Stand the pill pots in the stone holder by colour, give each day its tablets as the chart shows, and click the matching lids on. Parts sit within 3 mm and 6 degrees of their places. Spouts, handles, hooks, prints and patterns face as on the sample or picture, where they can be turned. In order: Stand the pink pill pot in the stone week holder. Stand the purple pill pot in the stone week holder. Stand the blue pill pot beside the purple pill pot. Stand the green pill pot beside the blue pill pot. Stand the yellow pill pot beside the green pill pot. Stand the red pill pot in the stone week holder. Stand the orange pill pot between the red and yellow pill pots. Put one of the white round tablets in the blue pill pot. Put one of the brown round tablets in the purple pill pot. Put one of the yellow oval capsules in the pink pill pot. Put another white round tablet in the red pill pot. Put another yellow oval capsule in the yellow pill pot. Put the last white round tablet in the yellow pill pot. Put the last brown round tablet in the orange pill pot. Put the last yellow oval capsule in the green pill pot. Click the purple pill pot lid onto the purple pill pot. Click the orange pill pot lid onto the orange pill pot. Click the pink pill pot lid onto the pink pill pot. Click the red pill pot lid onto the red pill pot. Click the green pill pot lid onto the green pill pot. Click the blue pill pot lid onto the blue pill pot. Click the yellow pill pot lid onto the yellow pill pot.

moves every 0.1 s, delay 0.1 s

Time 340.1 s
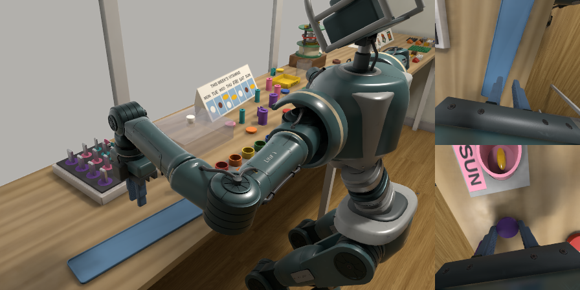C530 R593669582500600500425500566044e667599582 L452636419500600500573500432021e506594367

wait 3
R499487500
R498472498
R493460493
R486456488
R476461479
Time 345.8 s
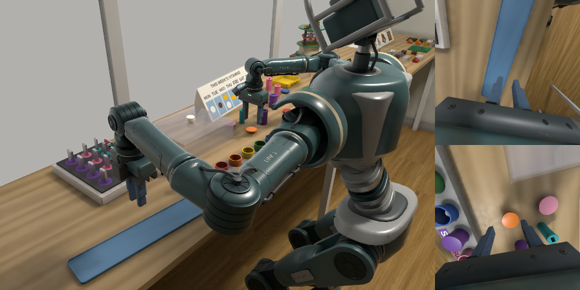C530 R534658572500600499425501566056e606606593 L452636419500600500573500432021e506594367

R500503500501501500500
R500501500
hold
hold
hold
R500507502
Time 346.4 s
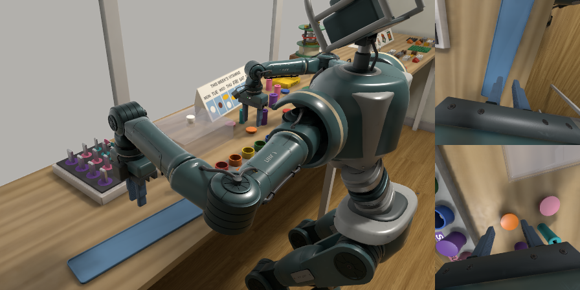C530 R534660573500600500426500567056e606607593 L452636419500600500573500432021e506594367

R500513503
R500517503
R500517503
R500514502
R500509500
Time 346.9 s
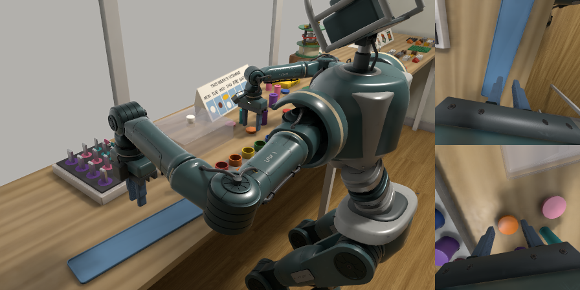C530 R534667574500600500426500567056e606609592 L452636419500600500573500432021e506594367

R499504500
hold
R500500500
hold
R500500500500500500478
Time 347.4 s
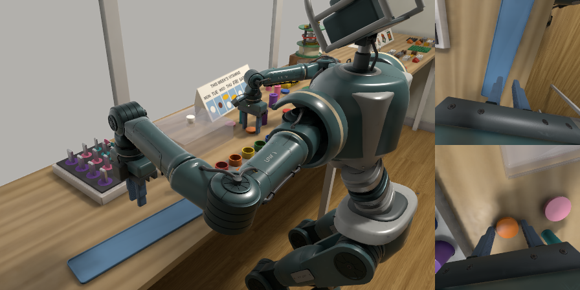C530 R534669574500600500426500567056e606610592 L452636419500600500573500432021e506594367

hold
hold
hold
hold
hold
R500486499
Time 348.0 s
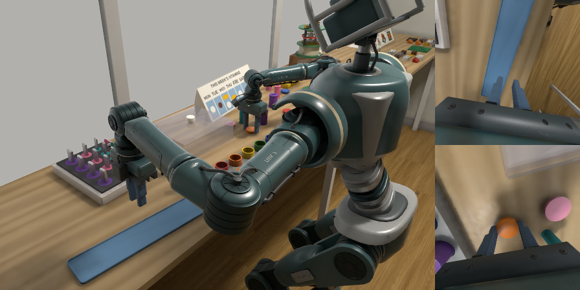C530 R534669574500600500426500567044e606610592 L452636419500600500573500432021e506594367

R499472496
R496460487e495480502
R493458475
R489464463500499500500
R487474455
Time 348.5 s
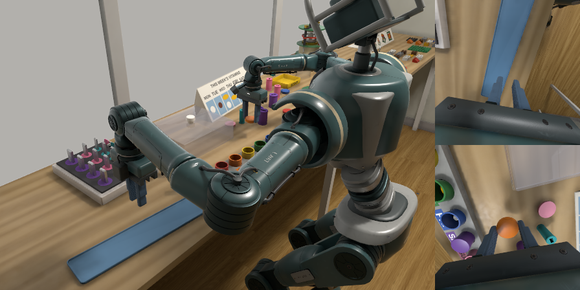C530 R532652567500600500426500567044e603603592 L452636419500600500573500432021e506594367

R485485450
R484492447
R484497446
R485499446
R485501447
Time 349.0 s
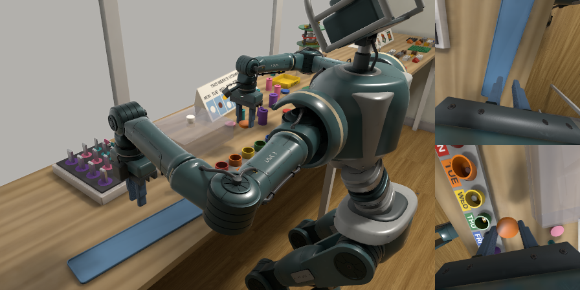C530 R524646539500600500425500566044e585600585 L452636419500600500573500432021e506594367

R484501446
R484502446
R485504450500500501500
R489506462
R494506476
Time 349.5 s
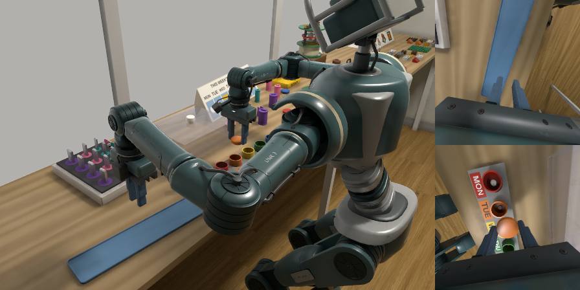C530 R516648511500600501425500566044e566601569 L452636419500600500573500432021e506594367

R497505488
R498503494
hold
hold
hold
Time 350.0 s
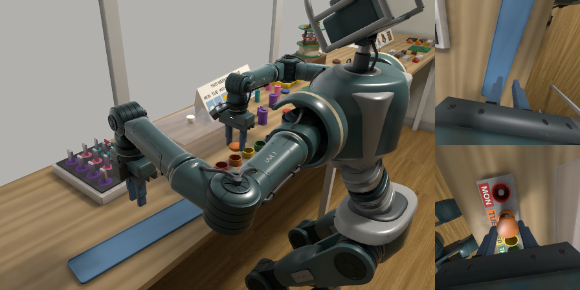C530 R515649506500600500425500566044e562602564 L452636419500600500573500432021e506594367

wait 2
R500509499
R500518498499500499500
R501521498
R501517499
R500514500
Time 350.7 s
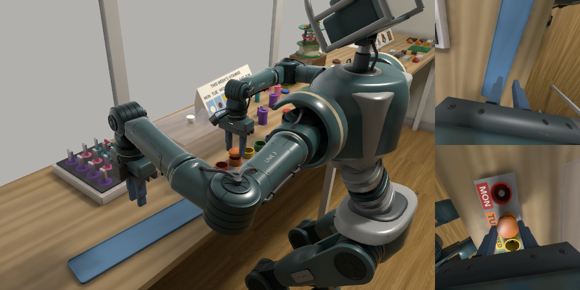C530 R515655505501600499425501566044e562605564 L452636419500600500573500432021e506594367

R500511500
R501511500
R501514501 L500501500
R501514500
hold
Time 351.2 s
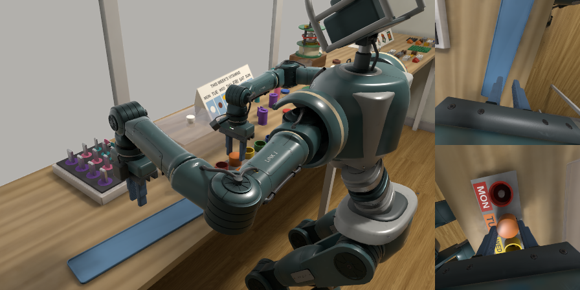C530 R515658505500600499425500566044e562606564 L453636419499600500573500432021e506594367

hold
R501507501
R500501501
R500500501
hold
R500500501
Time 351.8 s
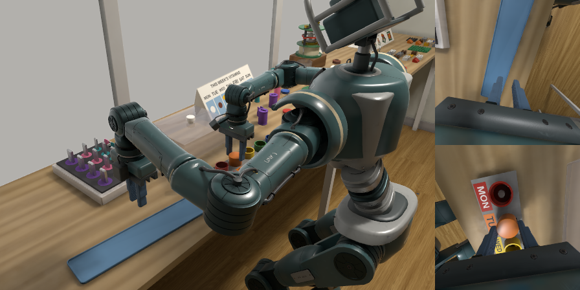C530 R515658505500600499425501566044e562606564 L453637419500600500573500432021e506594367

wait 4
R500500501
hold
hold
hold
R500500500500500500512
hold
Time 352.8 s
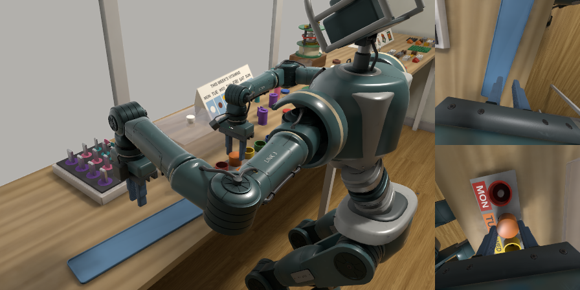C530 R515658506501600499425501566044e563606564 L453636419500600500573500432021e506594367

hold
hold
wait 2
R500487503
R500474510
R500471527
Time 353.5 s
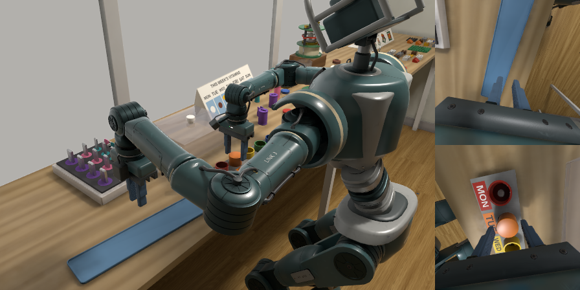C530 R515656506501600499425501566056e563605565 L452636419500600500573500432021e506594367

R500476543
R499484553
R499491556
R499497557
R499499557501500500500
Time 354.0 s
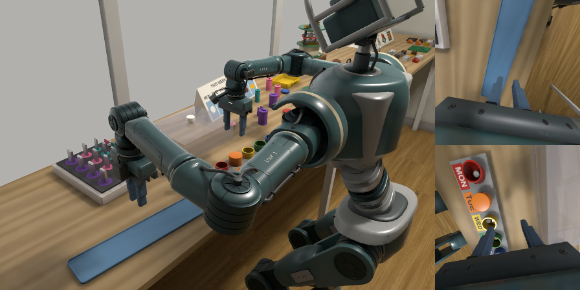C530 R515645528500600499425501566056e572599576 L453636419500600500573500432021e506594367

R499500556
R499500557
R499500557
R499500557
R499501557
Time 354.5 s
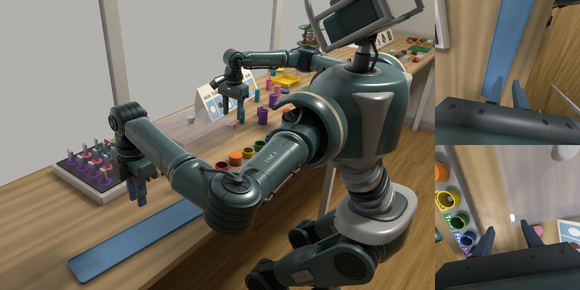C530 R514645559500600500425500566056e584598584 L453636419500600500573500432021e506594367

R499505555
R499519545
R500533534
R500534519
R500525506
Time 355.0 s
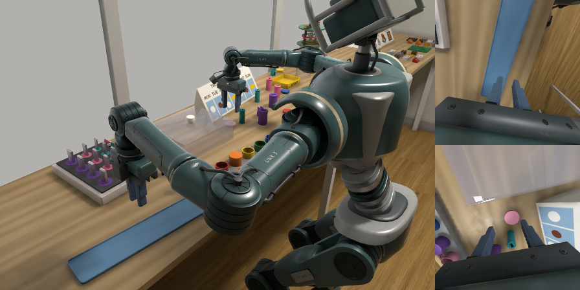C530 R513653585500600500425500566056e588601586 L453636419500600500573500432021e506594367

R500515500
R500508499
hold
R500501500
hold
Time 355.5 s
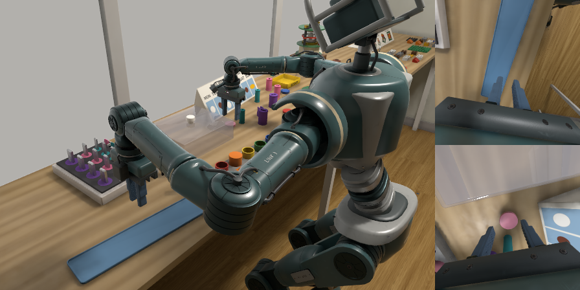C530 R513660587500600500425500566056e588604586 L453636419500600500573500432021e506594367

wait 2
R499507500
R499513501
R499518502
R499517502
R500514500
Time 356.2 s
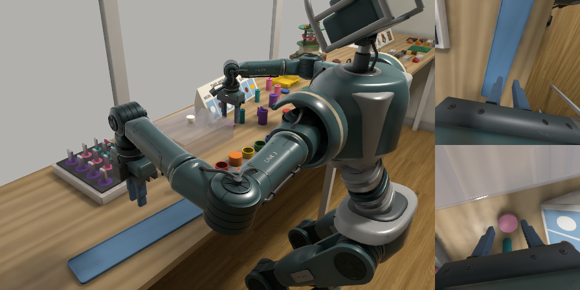C530 R512665587500600500425500566056e588606586 L453636419500600500573500432021e506594367

R500509500
hold
hold
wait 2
R500500500500500500478
hold
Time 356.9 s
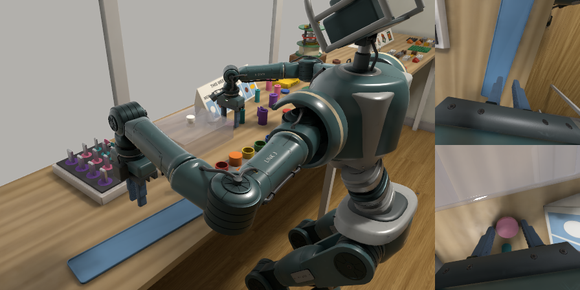C530 R512669587500600500425500566056e587608585 L453636419500600500573500432021e506594367

hold
hold
hold
hold
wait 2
R501487499
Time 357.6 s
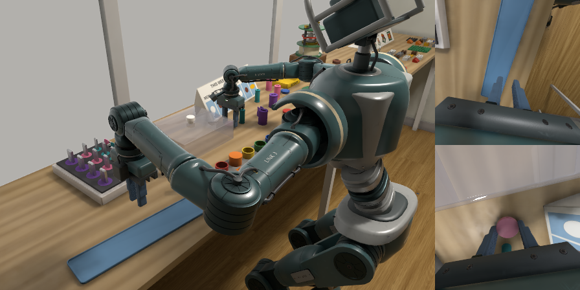C530 R512669587500600500425500566044e587608585 L453636419500600500573500432021e506594367

R503474498
R510462496
R519459493
R530464489
R540473486
